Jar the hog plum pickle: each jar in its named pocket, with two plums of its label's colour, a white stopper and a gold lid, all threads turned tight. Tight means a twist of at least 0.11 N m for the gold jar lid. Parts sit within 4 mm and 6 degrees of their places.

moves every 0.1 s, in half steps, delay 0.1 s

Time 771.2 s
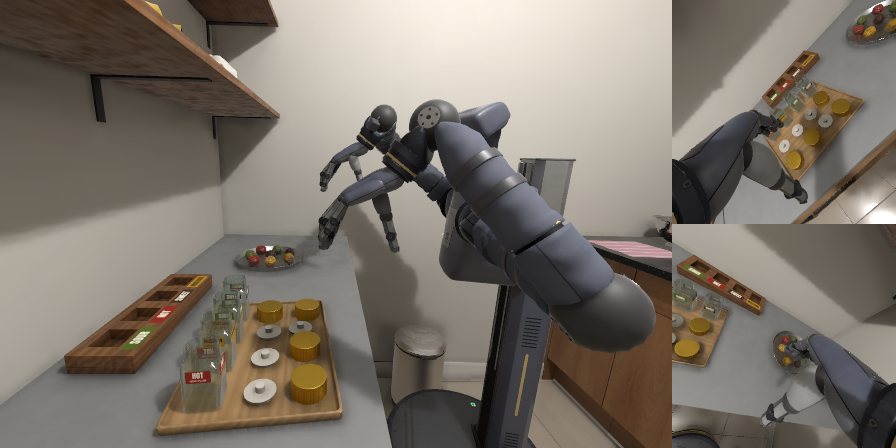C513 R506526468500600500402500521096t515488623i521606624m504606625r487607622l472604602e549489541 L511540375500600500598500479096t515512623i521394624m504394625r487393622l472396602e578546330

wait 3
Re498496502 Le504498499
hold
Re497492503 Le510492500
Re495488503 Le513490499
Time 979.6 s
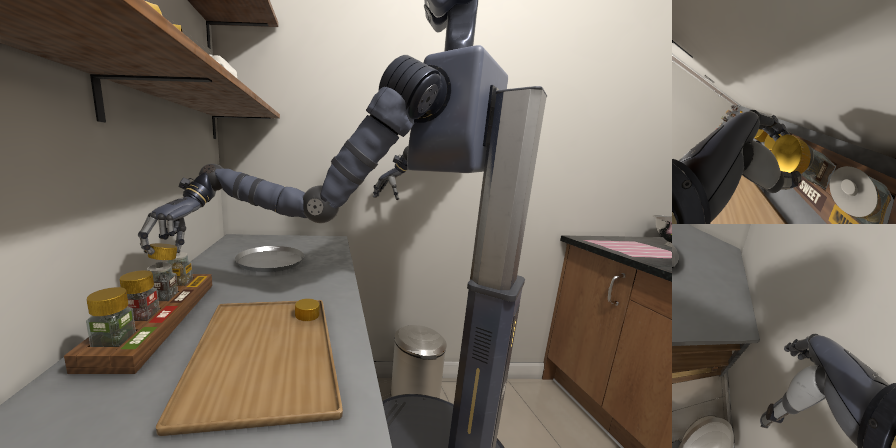C513 R560547595500600500423500564096t515488623i521606624m504606625r487607622l472604602e654467580 L394562427488597481553523582052t515490624i524422625m507423625r490457556l478458551e491533436

hold
L502502500
L500504500
L500512500
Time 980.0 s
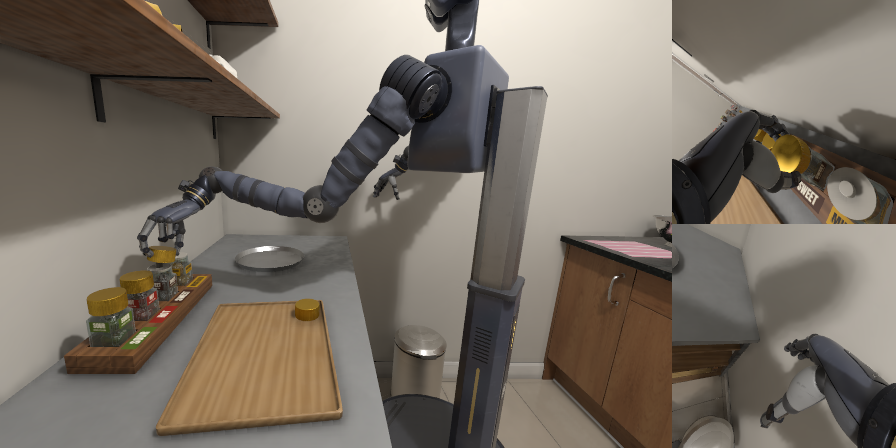C513 R560547595500600500423500564096t515488623i521606624m504606625r487607622l472604602e654467580 L394563427487597481553523581052t515490624i524422625m507423625r490457556l478458551e491533436

L498520500498500500500
L498520498
L495510495
L493506492502500498500
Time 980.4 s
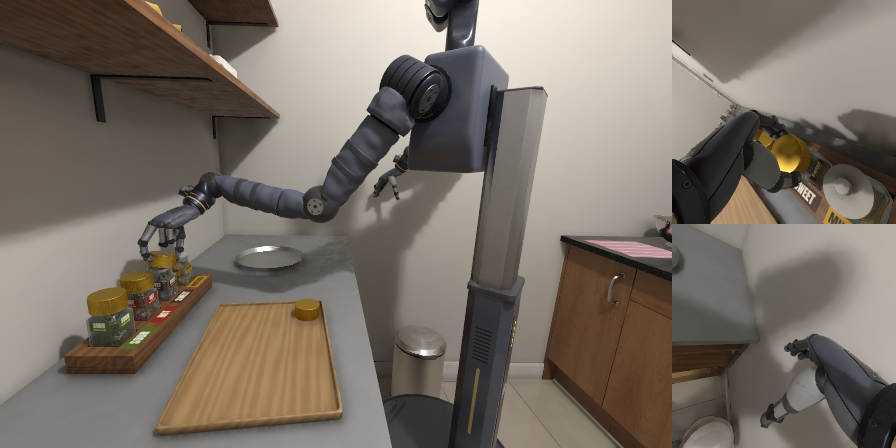C513 R560547595500600500423500564096t515488623i521606624m504606625r487607622l472604602e654467580 L394566427488597480553524581052t515490624i524422625m507423625r490457556l478458551e491533435

L492504490507500495500
L494506489514500491500
L494508490519500488500
L495510493521500486500
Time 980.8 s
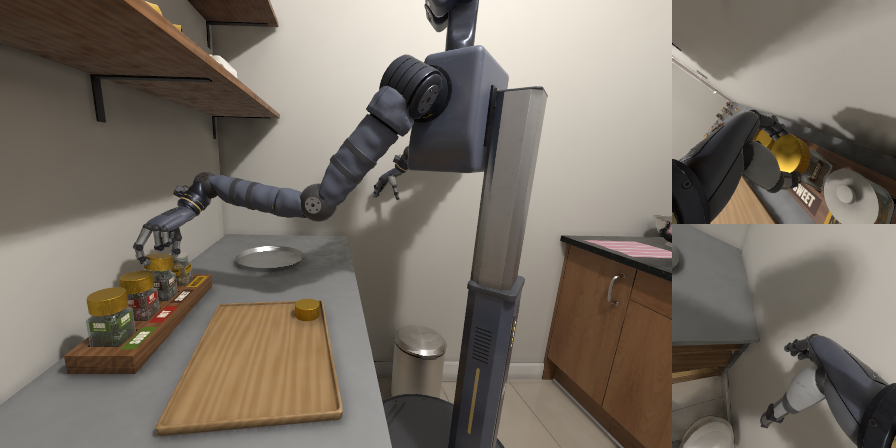C513 R560547595500600500423500564096t515488623i521606624m504606625r487607622l472604602e654467580 L392568425493599487554515583052t515490624i524422625m507423625r490457556l478458551e488531435

L497508495519500486500
L500506498512500492500t502477497
L502504500
hold
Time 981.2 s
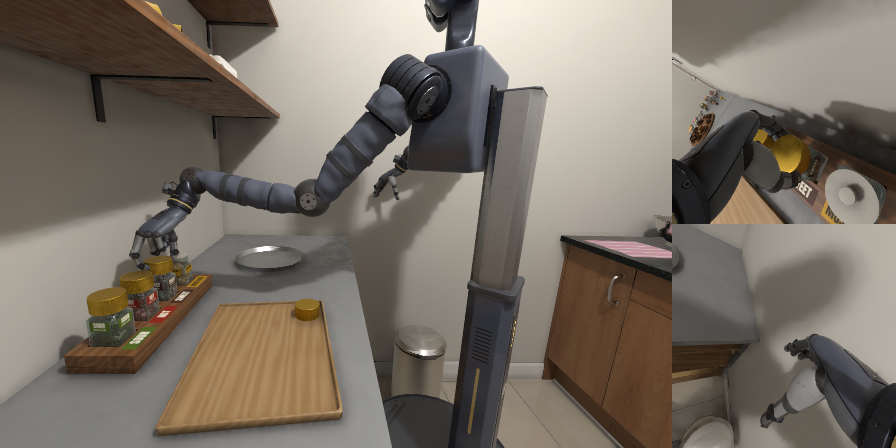C513 R560547595500600500423500564096t515488623i521606624m504606625r487607622l472604602e654467580 L392569425500600499555501584052t515490624i524422625m507423625r490457556l478458551e486529435

hold
L500504502
hold
L500504500500506500500t502475496i498511498
